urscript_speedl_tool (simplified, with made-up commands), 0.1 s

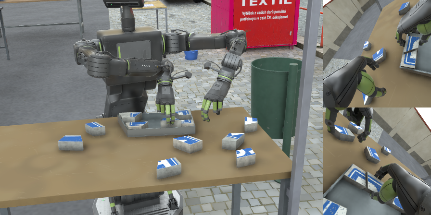R 13 646 1527, -1 100 -9, 3 -9 -100, 40, tips 15 18 124, 24 73 125, 6 74 125, -10 43 56, -22 42 51. L 181 605 1463, 0 100 1, 66 -1 75, 66, tips 15 -6 125, 24 -87 125, 6 -87 125, -10 -40 66, -21 -39 60. Base. Camera 705, -1 36 93, 100 3 0

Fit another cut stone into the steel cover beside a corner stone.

right: speedl(in_tool([0.001, -0.008, 0.031, -0.15, -0.03, -0.01]), a=5)
right: rq_move(188)
right: set_thumb([0.000, 0.000, 0.000])
right: set_index([0.000, 0.000, 0.000])
right: set_middle([0.000, 0.000, 0.000])
right: set_ring([0.000, 0.000, 0.000])
right: set_little([0.000, 0.000, 0.000])
left: speedl(in_tool([0.000, 0.000, 0.000, 0.00, 0.00, 0.00]), a=5)
left: rq_move(80)
left: set_thumb([0.000, 0.000, 0.000])
left: set_index([0.000, 0.000, 0.000])
left: set_middle([0.000, 0.000, 0.000])
left: set_ring([0.000, 0.000, 0.000])
left: set_little([0.000, 0.000, 0.000])
set_base([0.000, 0.000, 0.00])
